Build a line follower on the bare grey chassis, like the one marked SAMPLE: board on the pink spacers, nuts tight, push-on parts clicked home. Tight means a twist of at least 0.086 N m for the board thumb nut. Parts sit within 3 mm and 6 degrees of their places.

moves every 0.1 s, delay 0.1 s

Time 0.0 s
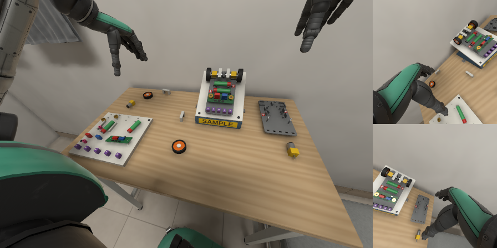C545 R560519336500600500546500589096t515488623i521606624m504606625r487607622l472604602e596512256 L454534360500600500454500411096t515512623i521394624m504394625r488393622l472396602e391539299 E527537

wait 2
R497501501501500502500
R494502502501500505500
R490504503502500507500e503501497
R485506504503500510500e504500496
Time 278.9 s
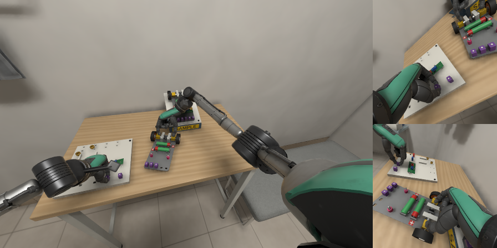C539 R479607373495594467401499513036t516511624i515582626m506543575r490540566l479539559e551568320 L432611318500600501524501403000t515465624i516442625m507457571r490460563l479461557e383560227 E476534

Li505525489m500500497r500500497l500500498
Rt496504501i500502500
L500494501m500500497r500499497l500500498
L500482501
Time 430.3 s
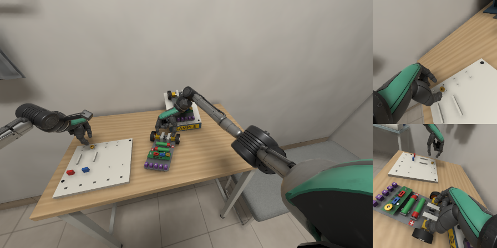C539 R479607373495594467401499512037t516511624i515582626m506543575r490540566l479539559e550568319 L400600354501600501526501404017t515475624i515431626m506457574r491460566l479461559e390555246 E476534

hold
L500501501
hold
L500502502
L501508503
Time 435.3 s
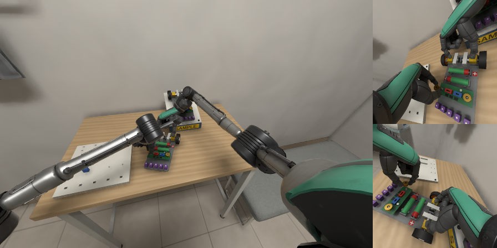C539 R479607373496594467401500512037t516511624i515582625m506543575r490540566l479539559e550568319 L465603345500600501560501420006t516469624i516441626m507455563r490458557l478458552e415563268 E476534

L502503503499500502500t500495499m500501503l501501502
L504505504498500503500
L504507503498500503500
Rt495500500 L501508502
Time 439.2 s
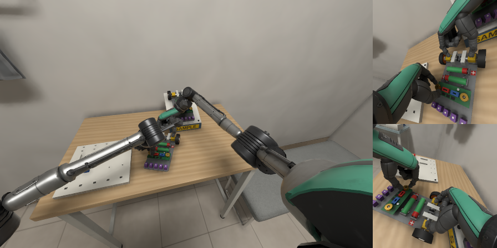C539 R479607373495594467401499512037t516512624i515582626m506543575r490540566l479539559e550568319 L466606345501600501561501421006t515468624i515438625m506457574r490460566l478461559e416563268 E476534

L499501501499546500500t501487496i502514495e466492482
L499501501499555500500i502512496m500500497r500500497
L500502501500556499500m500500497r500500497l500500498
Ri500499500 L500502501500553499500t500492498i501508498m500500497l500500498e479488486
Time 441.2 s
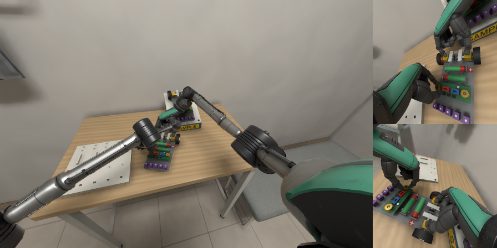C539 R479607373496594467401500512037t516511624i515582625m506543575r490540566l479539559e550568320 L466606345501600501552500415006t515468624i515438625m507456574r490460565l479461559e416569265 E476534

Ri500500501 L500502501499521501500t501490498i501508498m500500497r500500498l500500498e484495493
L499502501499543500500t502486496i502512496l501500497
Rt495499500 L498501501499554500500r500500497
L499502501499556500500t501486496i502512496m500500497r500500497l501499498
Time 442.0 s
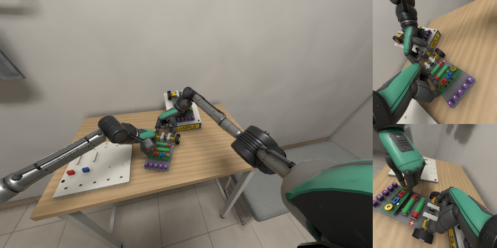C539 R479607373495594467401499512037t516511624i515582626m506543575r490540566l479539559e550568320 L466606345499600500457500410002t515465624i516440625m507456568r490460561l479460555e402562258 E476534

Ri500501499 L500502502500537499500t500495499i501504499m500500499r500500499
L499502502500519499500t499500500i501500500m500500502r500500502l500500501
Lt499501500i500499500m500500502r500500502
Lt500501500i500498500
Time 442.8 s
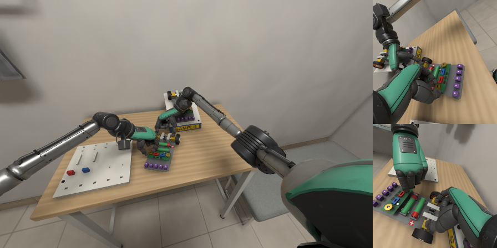C539 R479607373496594467401500512037t516511625i515583625m506543575r490540566l479539559e550568320 L466607345500600500418500443008t515469624i516436625m507456568r490460561l479460555e404561261 E476534

L501501500499467500500t500502500i499500500m500501503r500500502l500500502e497517488
L501501499500452500500i499500500m500501504r500499503l500500503e505532484
L500500500500445500500r500499503l500500502e513532490
Rt496500499i500500499 L500499502501443500500m499500502r500500502l500500502
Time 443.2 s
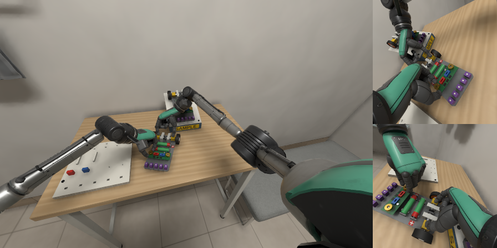C539 R479607373496594467401500512037t516511625i515582626m506543575r490540566l479539559e550568320 L466607344500600499455500411010t515471624i515435625m507457571r490460563l478460557e404567257 E476534

L501500502501443501500m499500502r500500502
L502500501500443501500t500495500i500504500m499499502l501501502
L501499501500442501500
L501499500500455502500i500505500m500499501e535503520
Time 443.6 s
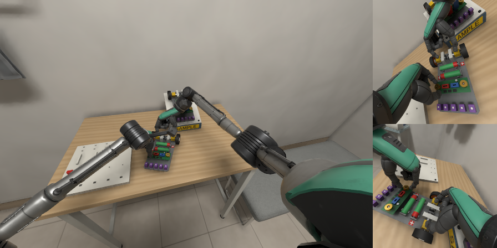C539 R479607373496594467401500512037t516511624i515583625m506543575r490540566l479539559e550568319 L466607345502600500536500407008t515469624i515436625m506457574r491459565l479461559e414575259 E476534

L501500500500478502500t501497499i501504499
L500501501499506501500t501492497i501509497m500500497r499500498l500499498
Ri499500501 L499501501499533500500t501488496i502514495r499500497l500500497
L499501501499550500500m500500497
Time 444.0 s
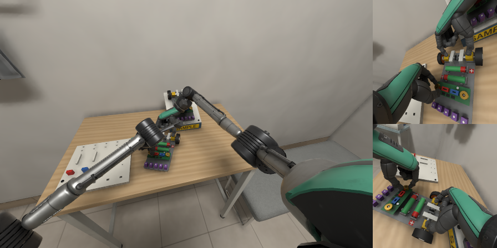C539 R479607373496594467401500512037t516511624i515583625m506543575r490540566l479539559e550568319 L466606344500600501557500418004t515467624i515438625m506456574r490459565l479461559e421575263 E476534

L499500501500556500500t501488497m500500497r500500497l501500497e463488482
L500501501500557499500m500500497r500500497
L500501501500556499500m500500497l501499498
Rt496501501 L499501501500555499500t501488496m500500497r500499497l500500498
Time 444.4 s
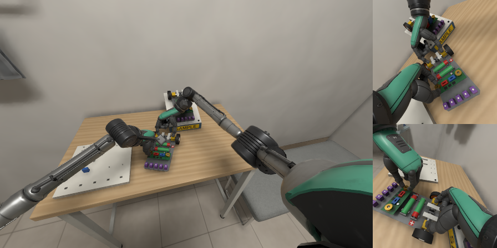C539 R479607373495594467401499512037t516511624i515582626m506543575r490540566l479539559e551568319 L466607345499600500475499403003t515466624i516439625m506456569r490460561l479461555e408571257 E476534

L499500502500554498500
L500500502500544498500t500494498i501507498m500500499r500500499l500500499
L500500502500525498500t500499500i500501500m500500501r500501501l500500501
L500500501500499499500t500501500i500499500m500500502
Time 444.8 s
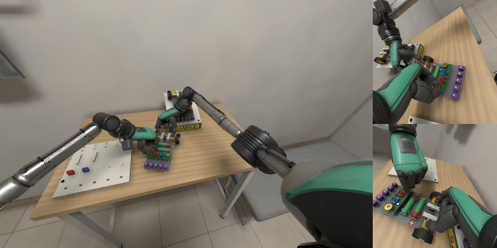C539 R479607373495594467401499512037t516512625i514582626m506543575r490540566l479539559e550568319 L466607345500600500422500437004t515466624i516439625m506456567r490459559l479461553e406567259 E476534

L500501501500472500500t500501500i500498500r500500501e497512489
Ri501500499 L500501500500453500500t500502500i500498500r500500501
Rt496500499 L500501500500446500500t500502500i500498500
L500500501500444501500
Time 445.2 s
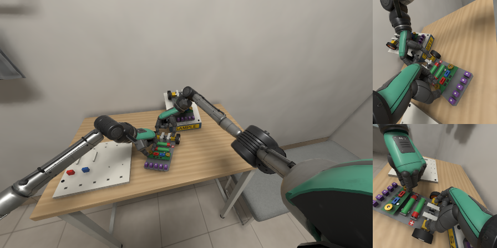C539 R479607373496594467401500512036t516511625i515582625m506543575r490540566l479539559e550568320 L466607345501600500452500412008t515469624i516436625m506456569r490460560l478461555e406570256 E476534

L501500501500443501500
L502500501500443501500t500497500i500504500m500501506r500500505l501500505
L502500501500443501500
Ri499500501 L501500501500451501500t499500500i499500500m500500504
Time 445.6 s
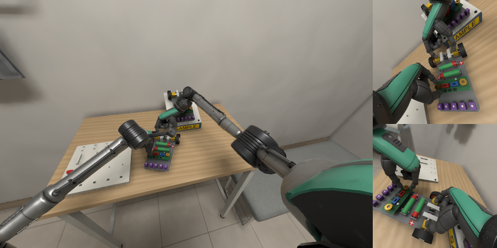C539 R479607373496594467401500512037t516511624i515582625m506543575r490540566l479539559e550568319 L466607345501600500532500405007t515468624i516437626m506457572r490460563l479461557e414575258 E476534

L501500500500473502500t500496499i500504499
L500501500500500501500t501491497i501509497m500500497r500500497l500500497
L499501501499528501500t501487496i502513495l500500497
Rt495500501 L499501501499547500500m500500497
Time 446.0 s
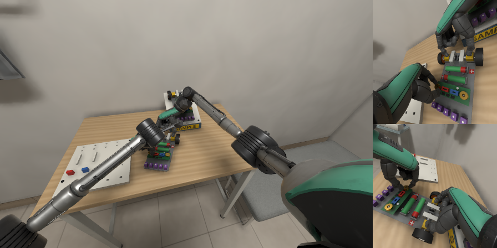C539 R479607373495594467401499512037t516511624i515582626m506543575r490540566l479539559e550568319 L466607345500600501554500416003t515465623i515438625m506457573r490460564l479461558e423577263 E476534

L499501501500555500500t501488497i502513496m500500497r500500497l501499498e462490482
Ri500501500 L499501501500556499500m500500497l501499498
Rt496501500 L499501502500556499500m500500497r500500497l501499498
L499501502500556498500m500500497r500500497l500500498
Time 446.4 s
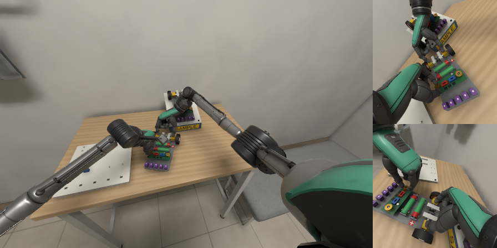C539 R479607373496594467401499512037t516511625i515582626m506543575r490540566l479539559e550568320 L466607345499600500489500401002t515465624i515439625m507456569r490460561l479460555e409574257 E476534

L499501502500555498500
Rt496500500 L500501502500547498500t500492498i501508498l500500499
L500501502500528499500t500498499i500502499m500500501r500500501l500500501
L500501502500511499500t500501500i500499500
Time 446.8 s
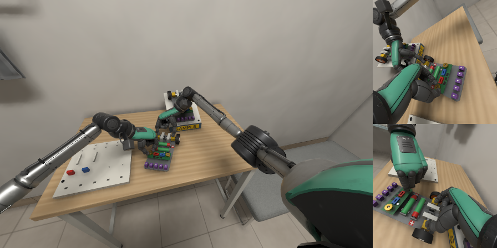C539 R479607373496594467401500512037t516511625i515582626m506543575r490540566l479539559e550568320 L466607345500600500420500440003t515466624i515439625m507456567r490460558l479460553e407568258 E476534

Lt500501500i500498500
Lt500502500i500498500
Ri500500499 Li500498500
Lt500502500
L500501501500495500500
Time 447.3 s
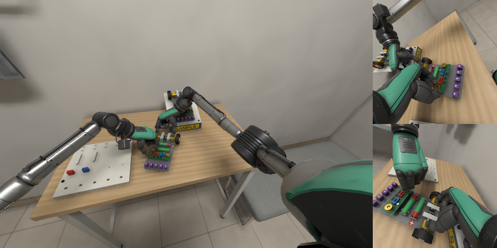C539 R479607373496594467401500512037t516511625i515582625m506543575r490540566l479539559e550568320 L466607345501600500418501443007t516469624i516436625m507456568r490460560l479460554e407568259 E476534

L500501501500479501500
Ri500500501 L499501501500463501500t500502500m500500502r500500502l500500502
L500500500500456500500r500499503
Rt495500499 L501500500500454500500i500499500m500499503r500500504l500500503
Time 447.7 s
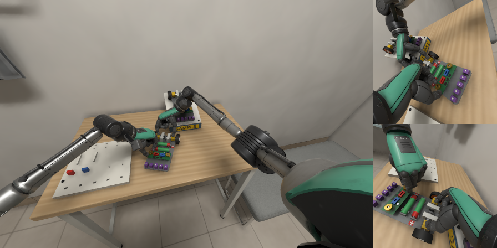C539 R479607373496594467401500512037t516511625i515582625m506543575r490540566l479539559e550568319 L466607345500600500443500418009t516470624i516436625m507456569r490460561l478460555e406569257 E476534

L501500501500453500500m500500502r499499503
L501500501500453501500m500500502r500500502l500500502
Rt495500500 L500500501500454501500m499500502r500500502
L501500501500454501500t500497500i500503500m499500503l501501502
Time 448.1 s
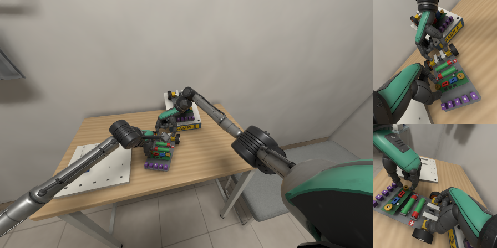C539 R479607373495594467401499512037t516511624i515582626m506543575r490540566l479539559e550568319 L466607345501600500507500400011t515471624i516435625m507456571r490459564l478460558e410574257 E476534

L501501501500453501500t500496500i500504500
L501501501500458501500e533501518
Ri500500499 L501501500500476501500t499500500i500501500
L500500501499499501500t500495499i500505499m500500499r500500499l500500499
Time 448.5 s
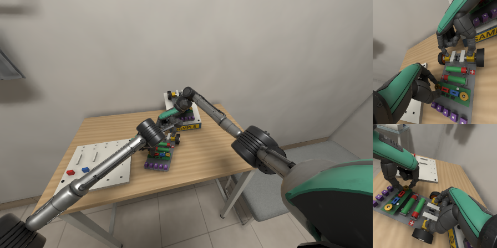C539 R479607373495594467401499512037t516511624i515582626m506543575r490540566l479539559e550568319 L466607345501600502563501422006t515468624i516437625m506456574r490460566l479461560e422576263 E476534

Rt495500500 L499501501498527501500t500490497i501510497m500500497r500500497l500500497
L498501501499546501500t501487496i502513496
L498501501500555500500i502512496m500500497r500500497l501500497
L499501501500556499500t501488496i502513496m500500497r500500497l501499498e465488483
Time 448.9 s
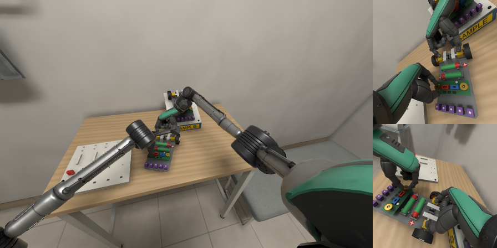C539 R479607373496594467401500512037t516511624i515582625m506543575r490540566l479539559e550568319 L466607345499600500535500406003t515466624i516439625m506456572r490460563l479461557e417576260 E476534

Ri500500501 L499501501499556499500m500500497l501499498
L499501502499556499500m500500497r500500497l500500498
Rt495501500 L499501502500555498500
L499500502500549498500t500492498i501509497l500500499
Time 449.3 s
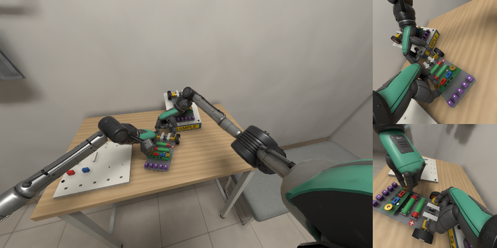C539 R479607373495594467401499512037t516511624i515582625m506543575r490540566l479539559e550568320 L466607345499600499447499415003t516466624i516439625m506456568r491460560l479460554e406570256 E476534

L500500502500531498500t500497499i500502499m500500501r500500501l500499500
L500501502500508499500t500501500i500499500l500500501
Ri500501500 L500501501500479500500i500498500e498510491
L500501500500458500500t500501500i500498500e500518486
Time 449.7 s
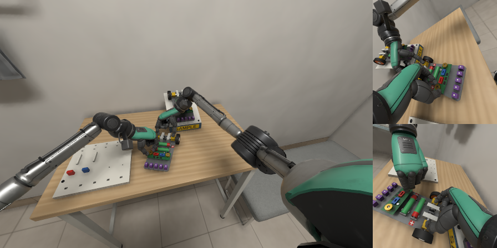C539 R479607373495594467401499512037t516511624i515582626m506543575r490540566l479539559e550568319 L466607345500600500424499435006t516468624i516438625m506456568r491460560l479460554e406567259 E476534

L500501500500447500500t500501500i500498500
Rt496501501 L500500501501444500500i500498500
L501500502501443501500
L501500502500443501500t499499500i499502500m500501506r499500506l500501505
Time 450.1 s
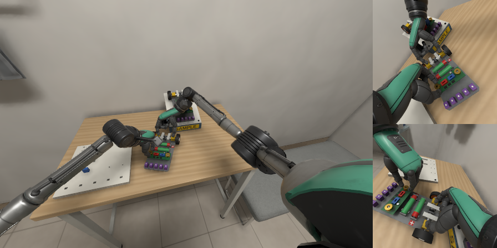C539 R479607373495594467401499512036t516511624i515582626m506543575r490540566l479539559e550568319 L466607345500600500479500402008t516468624i516436625m506456569r491460560l479460555e408574255 E476534

L501499501500443501500t499498500i500503500
L501499501500447501500i500504500
L501500501500466501500i500502500
L501501501500491502500t501493498i501506498m500499498r500499498l501499498
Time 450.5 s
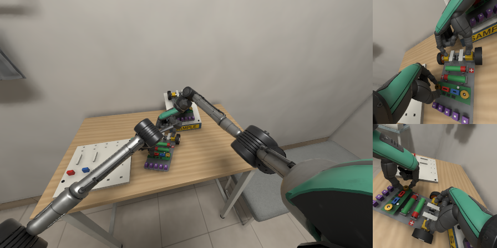C539 R479607373496594467401500512037t516512625i515583626m506543575r490540566l479539559e550568320 L466607345501600501561500421006t514468624i515438625m506457574r490460566l478461560e423578262 E476534

Rt495500499 L500501501500520501500t502488496i502511496m500500497r500500497e481497494
Ri500500499 L499501501499543500500t502488496i502512495m500500497l501500497
L499501501499554500500t502488496i502512496m500500497r500500497l501500497
L499500501500556499500m500500497r500500497
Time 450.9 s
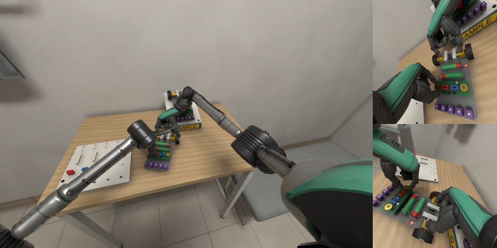C539 R479607373496594467401500512037t516511624i515583625m506543575r490540566l479539559e550568320 L466607345500600500538500408003t515466623i516439625m506457572r490460564l479460557e419577260 E476534

L499500501500556499500t501488497m500500497r500500497l500500498
Ri500500501 L500501502500556499500m500500497r500500497l500500498
L500501502500556499500
L500500502500553498500t500491497i501509497m500500498
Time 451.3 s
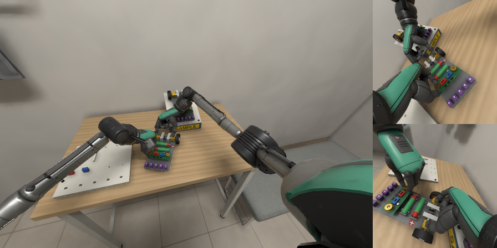C539 R479607373496594467401500512037t516511624i515583625m506543575r490540566l479539559e550568320 L466607345499600500451499413003t515466624i516439625m506456568r490460560l479460554e407573256 E476534

Rt496500500 L500500502500535498500t500497499i500503499m500500501r500500501
L500500502500515498500t500500499i500499500l500500501
Lt500501500i500498500
Lt500501500i500498500
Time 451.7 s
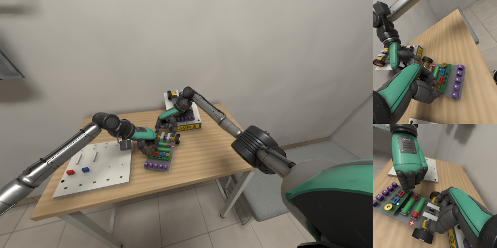C539 R479607373495594467401499512037t516511624i515583626m506543575r490540566l479539559e550568319 L466607345500600500420500440005t515467624i516438625m506456568r490460560l479460554e408569259 E476534

hold
hold
Rt496501501 L500501501500479501500i500501500
L500501501500457501500i500501500
L500501500500446500500
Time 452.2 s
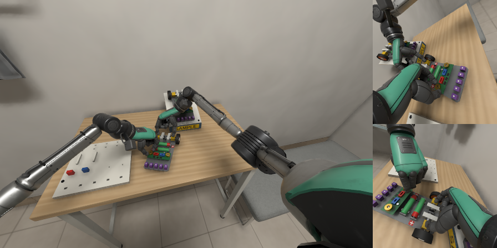C539 R479607373495594467401499512037t516511624i515582626m506543575r490540566l479539559e550568319 L466607345499600500433500426007t515468624i516437625m506456568r490460560l478460555e407570258 E476534

L500500500500444500500
L501500501501443501500
L501500501501442501500i499498500m500500506r500500506l501501505
Rt496500499 L501499501501442501500t500499500i499500500e537507520
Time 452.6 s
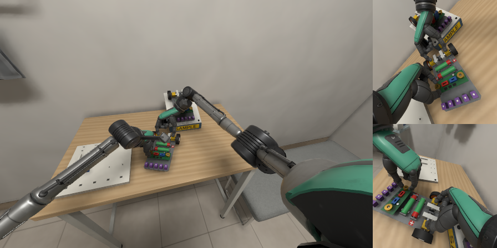C539 R479607373496594467401500512037t516511625i515583626m506543575r490540566l479539559e550568320 L466607345500600500497500400007t515468624i516437625m506456568r490460560l478460555e410575256 E476534

L501500501500445501500t500494499i500506499m500500503r500499503l500500503
L501499501500464502500t501489497i502512497m500500497r500500497l500499498
L500500501500488502500t501487496i502512496r500500497l501500497
L499501501500517501500t502488496i502512496m500500497r500500497l501499497
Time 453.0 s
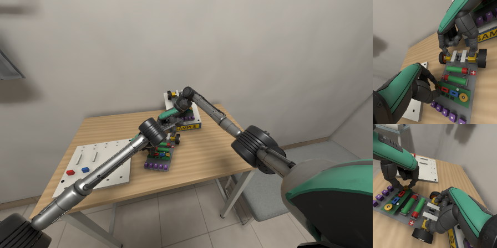C539 R479607373495594467401499512037t516511624i515583626m506543575r490540566l479539559e550568319 L466607344500600501564501423003t515466624i516438625m507457571r490460564l479461558e424577263 E476534

Rt495500500 L499501501499540500500m500500497r500500497l501499498
Ri499499499 L499501501499552500500m500500497l500500498e460492481
Ri500499499 L499501502499555499500m500500497r500500497l500500498
L499501502499555499500m500500497l500500498
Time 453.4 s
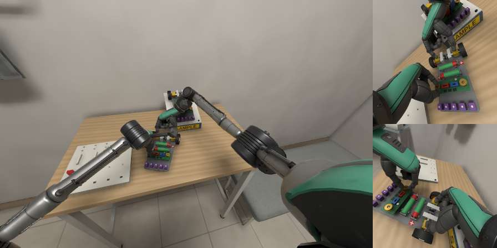C539 R479607373495594467401499512037t516511624i515583625m506543575r490540566l479539559e551568320 L466607345499600500522500403003t515465623i516439624m507456568r490460561l479460555e415576259 E476534

L499501502500555499500m500500497r500499497l500499498
Ri500501501 L500502501500555498500
L500501502500552498500t500491497i501509497
Rt496501501 L500501502500535498500t500497499i500504499r500500501
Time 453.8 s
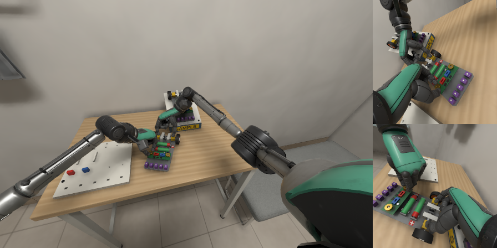C539 R479607373496594467401500512037t516511624i515582625m506543575r490540566l479539559e550568320 L466607345499600500438499421003t515465623i516439624m507456564r490459557l479459552e406570256 E476534

Lt500501500i500499500m500500501r500501501l500501501
L500501501500485500500
L500501501500462500500t500501500i500498500
L500501500500449500500
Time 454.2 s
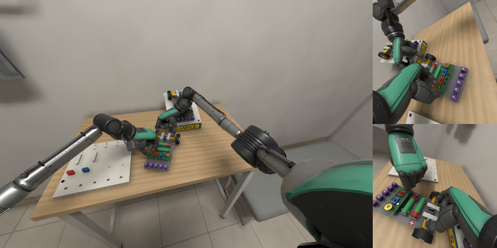C539 R479607373496594467401500512037t516512625i515582626m506543575r490540566l479539559e550568319 L466607345499600500435499424005t515467624i516438625m507456565r491460558l478460553e406569258 E476534

L500501500500446500500
L501500501501444500500
Rt496500499 L501500502501444501500t500501501i500497501m499500509r500500507l501501506
L501499501500444501500t500500501i500499500e537508520
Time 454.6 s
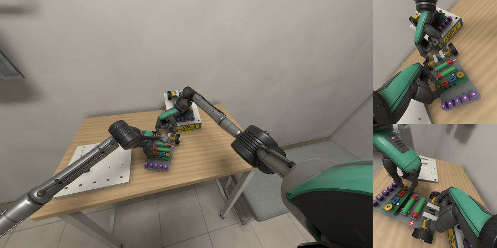C539 R479607373496594467401500512037t516512625i515582626m506543575r490540566l479539559e550568320 L466607345501600500507500400007t515468624i515436625m507456565r491460559l478460553e409574257 E476534

L501499501500446501500t501494499i501506499m500500506r499499505l500500504
L501499501500463502500t501488496i501513496m500499498r499499498l500499498
Lt501486495i501513496m500500497r500500497l501500497
Ri500500499 L500501501500514501500t501488496m500500497r500500497l501499497
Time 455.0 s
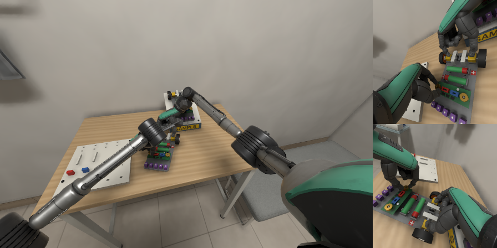C539 R479607373495594467401499512037t516511624i515583626m506543575r490540566l479539559e550568319 L466607345500600501562501422004t515466624i516438624m506457572r490460564l479461558e423576263 E476534

L499502501499539500500t501494499i501506499m500500497r500500497l501499498e467496486
L498504501499552500500t500499500i500501500m500500497l500499498
L498504501499555500500m500500497r500499498
Ri500500501 L499505501499555500500t500498500i500501500m500499498l500499499
